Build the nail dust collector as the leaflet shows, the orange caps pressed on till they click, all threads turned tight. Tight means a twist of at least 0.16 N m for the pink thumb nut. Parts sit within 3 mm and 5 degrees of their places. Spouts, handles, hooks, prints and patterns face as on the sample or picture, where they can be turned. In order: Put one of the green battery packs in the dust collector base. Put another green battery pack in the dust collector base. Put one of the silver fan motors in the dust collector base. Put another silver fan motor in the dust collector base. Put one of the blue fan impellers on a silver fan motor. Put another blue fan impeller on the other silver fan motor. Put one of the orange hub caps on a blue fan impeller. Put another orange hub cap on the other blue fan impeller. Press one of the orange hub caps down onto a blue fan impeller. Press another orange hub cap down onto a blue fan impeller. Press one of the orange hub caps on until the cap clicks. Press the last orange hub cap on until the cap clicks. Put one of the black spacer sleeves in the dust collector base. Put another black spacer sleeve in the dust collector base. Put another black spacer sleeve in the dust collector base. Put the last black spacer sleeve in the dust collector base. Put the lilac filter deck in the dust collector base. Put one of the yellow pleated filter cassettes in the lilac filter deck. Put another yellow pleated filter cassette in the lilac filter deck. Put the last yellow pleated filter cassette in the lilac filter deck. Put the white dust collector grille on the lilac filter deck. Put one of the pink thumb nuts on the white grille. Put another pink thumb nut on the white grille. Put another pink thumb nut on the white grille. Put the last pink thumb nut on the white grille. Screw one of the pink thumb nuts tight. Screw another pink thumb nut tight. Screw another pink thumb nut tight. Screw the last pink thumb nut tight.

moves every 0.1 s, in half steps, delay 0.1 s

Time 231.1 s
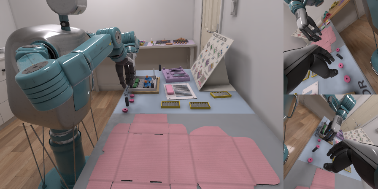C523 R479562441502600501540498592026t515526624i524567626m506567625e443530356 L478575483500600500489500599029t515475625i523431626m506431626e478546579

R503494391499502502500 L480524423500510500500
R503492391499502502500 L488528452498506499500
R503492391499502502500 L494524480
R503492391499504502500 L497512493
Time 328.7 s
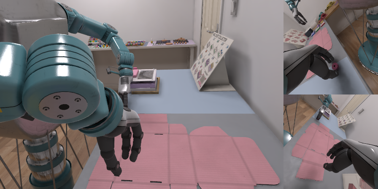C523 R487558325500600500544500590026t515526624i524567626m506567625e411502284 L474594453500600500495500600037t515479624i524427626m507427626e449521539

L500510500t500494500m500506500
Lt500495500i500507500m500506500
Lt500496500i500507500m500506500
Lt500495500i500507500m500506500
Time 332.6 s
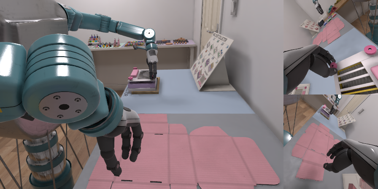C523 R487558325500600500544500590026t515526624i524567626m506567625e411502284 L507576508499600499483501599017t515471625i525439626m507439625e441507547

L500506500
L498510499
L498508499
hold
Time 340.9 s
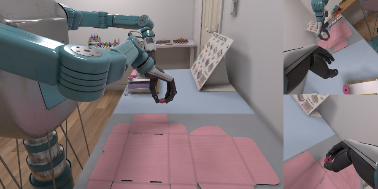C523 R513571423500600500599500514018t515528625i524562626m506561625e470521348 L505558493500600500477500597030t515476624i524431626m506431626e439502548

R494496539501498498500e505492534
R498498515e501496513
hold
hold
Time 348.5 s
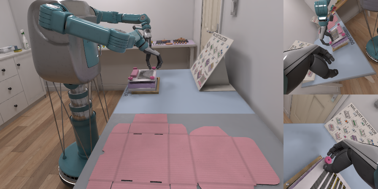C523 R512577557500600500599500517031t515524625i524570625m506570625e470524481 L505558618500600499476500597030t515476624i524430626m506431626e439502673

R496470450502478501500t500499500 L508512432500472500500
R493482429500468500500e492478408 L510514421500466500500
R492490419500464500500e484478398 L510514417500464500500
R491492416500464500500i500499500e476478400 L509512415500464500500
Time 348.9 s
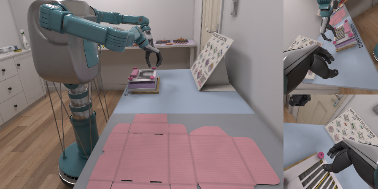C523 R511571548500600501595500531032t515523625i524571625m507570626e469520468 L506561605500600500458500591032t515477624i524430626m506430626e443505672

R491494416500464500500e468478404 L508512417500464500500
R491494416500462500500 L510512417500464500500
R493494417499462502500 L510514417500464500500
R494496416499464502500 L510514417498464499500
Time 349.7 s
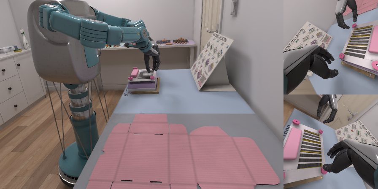C523 R508569513500600500565500576032t515523625i524570625m507570626e454510433 L511566570500600500419500558032t515477624i524430626m506430626e465517652

R498516485499460502500 L507522445500476500500e533524440
R499508494497434501500 L505524470500482500500
R502500501498416499500 L502518489500470500500
R501500503500408500500 L499508497498450499500
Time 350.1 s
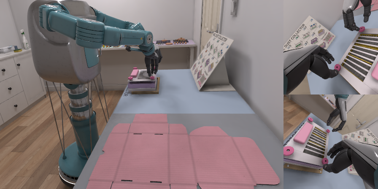C523 R507571508500600500541500591032t515523625i524570625m507570626e453510432 L512570558499600500409499541032t515477624i524430626m506430626e472523639

R499500502502400501500 L500502500500430500500
R499500502500394500500 L500500500500416500500
R502500501500392500500e557496593 L500500500500408500500e519526415
R502500501500392500500 L500500500502404501500
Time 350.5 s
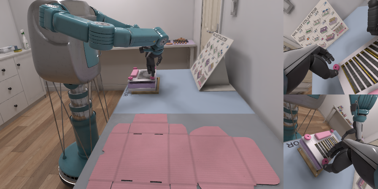C523 R507571508500600500471500596032t515523625i524570625m507570626e461514444 L512571557500600499400499495032t515477624i524430626m506430626e475529629

R500498500500398500500 L498500499502412501500e532476421
R498500499498410499500 L498502499502422501500e547424440
R500498500497440498500 L502498504503448499500e538426463
R500500500498474499500 L502498504501476498500
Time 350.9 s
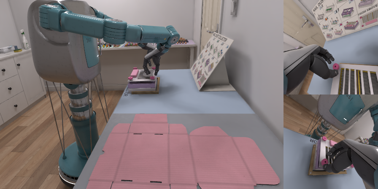C523 R507571508499600501415499552032t515523625i524570625m507570626e471512464 L512571557500600499422499437032t515477624i524430626m506430626e481525613

R501500498498494499500 L500498500500494500500
hold
hold
hold
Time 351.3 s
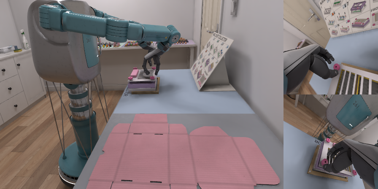C523 R507571508500600500409500542032t515523625i524570625m507570626e472511468 L512571557500600500430500429032t515477624i524430626m506430626e483521611

hold
hold
L498502499
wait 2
R501520498 L500518500e503492499
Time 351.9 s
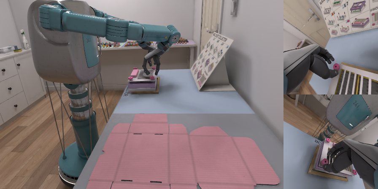C523 R508571508500600500409500542032t515523625i524570625m507570626e472511468 L512571557500600500429500429032t515477624i524430626m506430626e483521611

R501538498 L500536500e504490498
R500538500 L503536499e502494497
R502526501 L500526500e501496498
R500514500 L500512500
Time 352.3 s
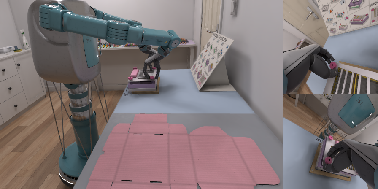C523 R508577508500600500409500542032t515523625i524570625m507570626e471514470 L512577557500600500429500429032t515477624i524430626m506430626e483520610

hold
Ri500501500
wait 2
R500498500i500502501 L500494500
R501492498t500503500i500499501m499498501 L500488500t500497500i500504500m500503500e506482502
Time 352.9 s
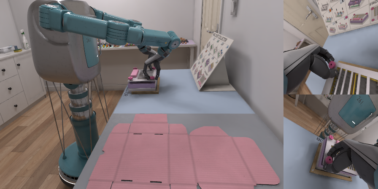C523 R508578508500600500409500542031t515523625i524569625m507570625e471514471 L512578557500600500429500429032t515477624i524430626m506430626e484520610

Rt500506500i500496500m500495500 Lt500495500i500506500m500506500e507478500
R500498500i500494500m500494500 L500498500i500506500
Rt500501500i500498500m500499500 Lt500496500m500504500e504486498
R500500500500506500500t500507498i500496499m500497498 L500502500500506500500i500502499m500502499
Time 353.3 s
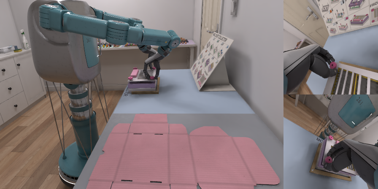C523 R508577508500600500409500542023t515528625i524566626m507566626e471514470 L512577557500600500429500429023t515473624i524434626m506434626e485517610

R500500500500536500500t501515496i499492498m499493497 L498502499500536500500t501491497i499505498m500505497e503478525
R500502500500570500500t502525491i498488496m499487495 L498502499500570500500t502483494i499509497m499509496
R500500500500592500500t502520493i498490497m499488496e467508403 L498500499499594502500t502480493i498511497m499510496
R500500500500602500500t501516495i499493498m500491497 L499500497499604502500t502480493i498512496m500510496
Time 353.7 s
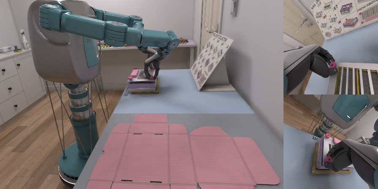C523 R508577508500600500423500564017t515532624i524563625m506564625e469515462 L512577557500600500414500449018t516469623i524436625m506436625e485512615

R500500500500602500500t501515495 L501500498500604500500t502479493i498513496m500512496
R502500501503598499500e451498417 L499498497498600499500m500511496
R503500499503590499500t500512497i499495499m500493498 L499498497497594501500
R503500499502582501500t500512496 L499500497499586502500t501481494i498510497m500509497
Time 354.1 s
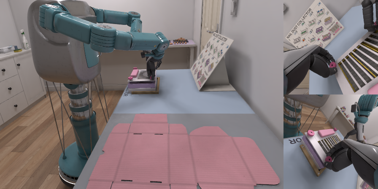C523 R508577508500600499485501599017t516531624i524563625m506564625e460516442 L512577558500600501402500521017t515469624i524437625m506437625e481506632

R503500499500574500500 L499500497499578502500t501484495i499509498m500507497e489464529
R503500499500570500500t500511496 L498500496499572502500t501486496i499508498m500506498
R503500499501564498500t500510498i499496499m499494498 L498500496497566501500t501488496i499507498m500505498
R503500499501560498500t500509498m499495498 L498500496498562499500t501491497i499505498m501504498
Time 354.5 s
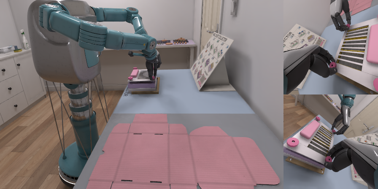C523 R507577508499600500539501592017t516531624i524563625m507564625e454512434 L512577558500600501430499571017t515469624i524437625m506437625e479499639

R501500498500554500500i499497499 L498500496500554500500t500493498i499504499m501503499
R502500497500548500500t500509497m500496498 L499500497500546500500i499503499
R502500497500546500500t499505498i500499499m500498499 L502500497500544500500t502487496i499505498m500505498e502516497
R504502498500554500500t499504499 L501500498500552500500t502486496i499506498
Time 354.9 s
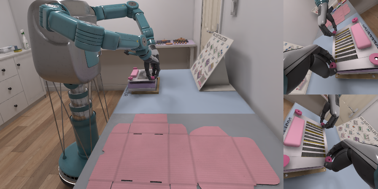C523 R507577508500600500571500570018t516531624i523563625m506564625e451513431 L512577558500600500463500593018t514471624i524437625m506437625e480490636

R503500499500564500500t499507498i500497499m500495498 L498500499500562500500t501485496i499507498m500506498
R503500499500572500500t500512497i499495499m500494498e513526525 L497498498500570500500t501483495i499508498m500507498
R503500499500580500500t501515496i499495499m500493498 L498498496500578500500t501482495i499509498
R501500498498588499500i499494499 L498500496500586500500t501483495i499508498
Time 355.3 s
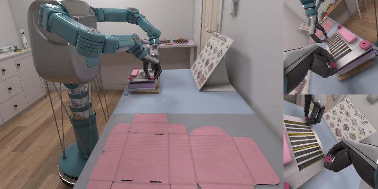C523 R507577508500600501595500533018t515530624i524563625m506564625e452519434 L512577558501600500505500600017t515470624i524438625m506438625e480502636

R502500497498596499500t501516495m500493497 L498500496500592500500t501486496i499506498m500505498
R502500497500602500500e540534580 L497500498502600501500t500489498i499504499m500503499e527514406
R502500497500606500500t501514496i499496498 L497500498502604501500t500492498i499503499m500502499
R501500498497600501500t501512497i499497499m500495498 L498500496503600499500t500494499i499501500m500500499
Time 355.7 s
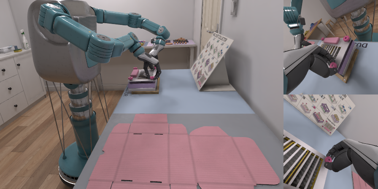C523 R508577508500600501594500466017t515530624i524562625m507563625e458526447 L512577558500600500565500576018t515471624i524438625m506438625e484508622

R501500498497586501500t501508498i499499499m500497499e522518578 L498500496501586498500t500496499m501500500
R501500498497554501500t500503499i500499500m500499500 L497500498501554498500t499498500i500501500m500500501
R499498497500522500500t501500500i500501500m500501500e511492516 L498500499503524499500t499500500i501500500
R498496499t501500500m500501500 L498498499t498500500i500499500m499499500
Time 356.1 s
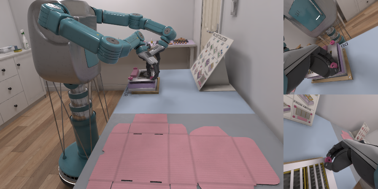C523 R508577508500600500559500419019t514529624i524562625m507564625e463531462 L512577557500600499596500528020t517473625i524438626m507438625e486509605

R500494500500492500500t500499500i500502501m500502500e508480491 L501494498503494499500t499500499i500497499m500497499
R500496500500462500500t500499500i500503501m500503500e507460467 L500494500503462499500t499501499m500496499e500490538
R500498500500432500500t500497500i500504500m500504500 L500498500500432500500t499503499i500495500m500494500
R498500499499410502500 L499502502500412500500i500495501
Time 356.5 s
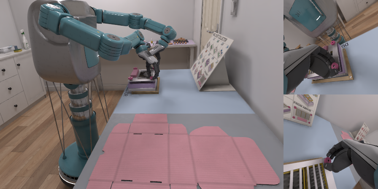C523 R508576508501600500565500424024t515527625i524565626m507566625e464526459 L512576557500600500593500536024t515475625i524436625m506435625e487509606

R498502499501400503500t500498499m500501500 L501502503500402500500e482492602
R500500500502400501500t500500499i500502500 L501500503500402500500t500499500
R497500501502402501500m500501500 L500498500499406502500
R497500501500406500500 L500498500497412501500e477470566
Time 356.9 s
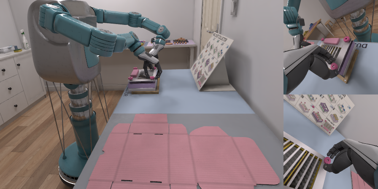C523 R508576508500600500598500482029t515524624i524568625m507568625e459519443 L512576557500600501551499586031t515477624i524431626m506431625e483507626

R500500500500414500500t500500501 L500500500498418499500
R500500500502422501500 L499500502500426500500
R500500500502430501500 L500500500500432500500
R501500498503440499500 L500500500499440502500
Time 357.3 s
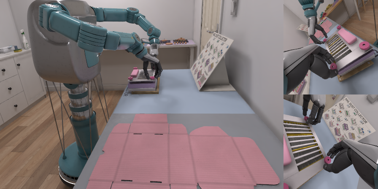C523 R508576508500600499590501544030t515524624i524569625m507569625e453513433 L512576557500600501493499600030t515476624i524431626m506431625e480499637

R501500498503448499500e505470496 L497500498499450502500e501466498
R500500500500450500500 L497500498499452502500e494512513
R502498501500444500500 L500500500500444500500
R502500501500438500500 L503500502500434500500
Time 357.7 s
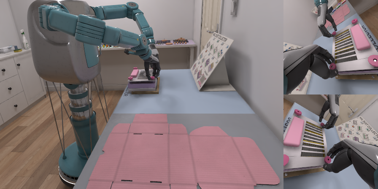C523 R508576508500600500565500576029t515525625i524569625m507569625e454507432 L511576557500600501456499590030t515476624i524431626m506431625e479493638

R501500498500432500500 L504498500498428499500
R499500502500426500500 L504498498498424499500
R499500502502420501500 L503500499500418500500
R499500502502416501500 L501500498500414500500
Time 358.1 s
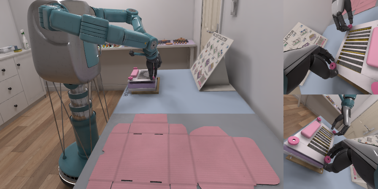C523 R508576507500600499523501597029t515525625i524569625m507569625e456508435 L512576557499600500418499557030t515476624i524431626m506431625e478503639

R499500502500410500500 L502500501501408498500e522530438
R499500502500406500500 L500500500501404498500
R500500500500402500500 L500500500500400500500e524520413
R500500500498400499500 L500502500502398501500
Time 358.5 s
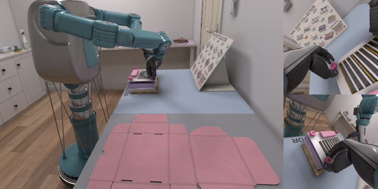C523 R508576508499600500460499592029t515525625i524569625m507569625e464513449 L512576557500600499400500495030t515476624i524431626m506431625e482511627

R500500500498404499500e537486599 L500500500502404501500e509520418
R500500500498420499500t500504500i500497500m500497500 L497504501502420501500t500497500i500504500m501503500e509504430
R501502498498452499500t500506500i500495500m500495500 L499504502502452501500t500496500i500506500m501505500
R501508498i500495500 L500506500t500496500m500505500
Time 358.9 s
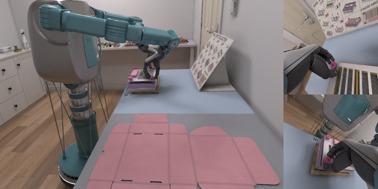C523 R508576508499600501412499547028t515525625i524568625m507569625e472512468 L512576557500600499426500433029t515475624i524432626m506432625e485514611

Rt500504499i500499500m500499500 Lt500496500i500501500
Rt501512496i499496498m499496498 Lt500498500i499503499m500502499
Rt502520493i499492497m499492496 Lt501491498i499507498m500505498
Rt502520493i499491497m499492496 Lt502483494i498511496m500509496
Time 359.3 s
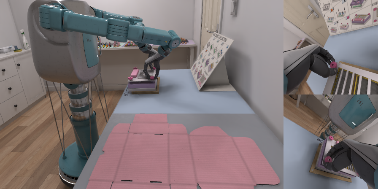C523 R508577508500600500408500540019t515530624i524565625m507565625e472512471 L512577557500600500431500428021t515471624i524435626m506435625e485514609

Rt503522492i498489497m500491497 L498502499t502479492i498513496m499511495
R499500502500522500500m500491497 L498502499500524500500
R499500502500558500500t503523492i498488497m500490497e486498437 L498500499500558500500t502479493i498514496m499512496e502474542
R498500499500586500500 L498500499500586500500
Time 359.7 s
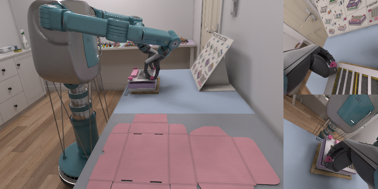C523 R508577508500600500414500550017t515532624i523564625m506563624e472512470 L512577557500600500423500436017t516468623i524436625m506436624e485514610

R498500499500600500500t502515495i499492498m500495498 L498500499500602500500t501483494i498512496m500510496
R500500500500604500500t502513496i499494498m500496498e455498396 L498500499499606502500t501484495i498511497m500509497e481464585
R500500500501600498500t502512497i499495499m500497499 L498502499499604502500t501487496i498509497m501508497
R500500500501594498500t502508498i499497499m500498500 L498500496499596502500t501490497i499508498m501507498e478466569
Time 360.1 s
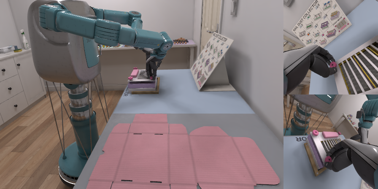C523 R508577508500600499468501595018t515531624i524564625m507564624e465512449 L512577558500600501400500504017t515468624i524437625m506436625e484506626

R500500500503586499500i499495498m500497499 L497500498497590501500t501492498i499507498m500506498
R502502501502578501500t502509497e476468459 L497502498497582501500t501493498i499506498m500505498e486466536
R502502501500572500500 L497502498499574502500t501494498i499505498
R501500498500566500500t502514496i499493498m499496498 L497502498501568503500t501495499i499504499m500504499
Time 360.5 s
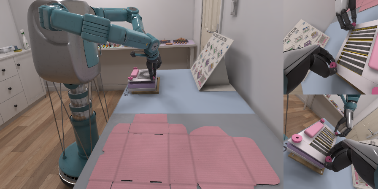C523 R508577508500600499528501596018t515531624i524564625m507564624e457507436 L512577558501600500422500562018t515469624i524437625m506436625e479500637

R500500500503562499500t502520493i498491497m499493497 L497502498499564502500t502493498m500505498e505458489
R500500500502556501500t502523492i498489497m499491497 L495502497499556502500t502488496i499507498m500508497e507460481
R502500501500548500500t502519494m500493498 L497500498499546502500t502487496
R502500501500544500500t503517495i499491498m500494498 L499500497500540500500i499507498e505494489
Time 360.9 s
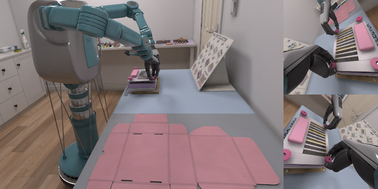C523 R507577508499600500565501576017t514532624i524564625m506563624e456501433 L512577558500600500456500590017t514469623i524438625m506436625e480491636

R502500501500546500500t503517495i499492498m500495498 L500500496500542500500t503486496i499507498m500509497e496548514
R502500501500554500500t503513496i499494498m500497499 L499500497502552501500
R502500501500564500500t502511497m500498499 L498500499501562503500t502486496m499507497
R503500499501572498500i499495499 L498500499499570502500t502487497i499505499m499506498
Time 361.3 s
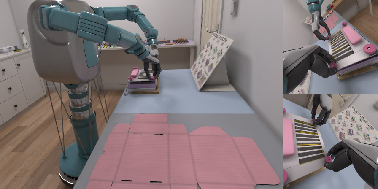C523 R507577508499600500588501548017t514531624i524564625m506563624e455506433 L512577558501600501489499599017t515470624i524439625m507437625e480496637

R503500499498582499500t503512497m500497499 L498500499499578502500t501488497
R503500499498590499500t503513496i499494498e531534553 L499500497500586500500t501489497m500505498
R503500499500598500500 L498500496500594500500t501491498i499504499m500504498
R503500499500604500500t502512497i499495498m500498499e540534580 L498500496500600500500t500494499i500502499m501503499e526514403
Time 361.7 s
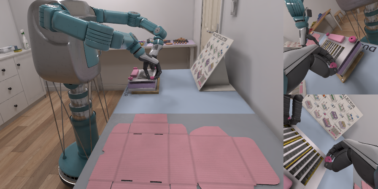C523 R507577508500600501599500490018t515530624i524563625m506563624e458514440 L512577558501600500545500589017t516471624i524439625m506437625e482507630

R503500499498604499500 L498502496502602501500t500495499m501502500
R503500499497598501500t503515496i499495499m500497499 L499500497502598501500t500495499i500501500m500501500
R501500498497578501500t502508498i499497499m500498499e524512567 L499500497502576501500t500497499
R501500498497544501500t501501500i500499500m500499500 L498500496502542501500t499499500i499500500m500500499
